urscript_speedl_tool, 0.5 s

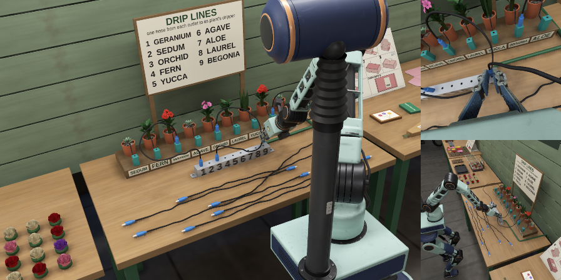R 148 898 1479, -28 70 65, 91 -2 42, 12. Base. Camera 984, -4 52 85, 100 8 0

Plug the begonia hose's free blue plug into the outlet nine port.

speedl(in_tool([0.043, 0.000, -0.042, 0.00, 0.00, 0.00]), a=5)
rq_move(255)
set_base([0.000, 0.000, 0.000])
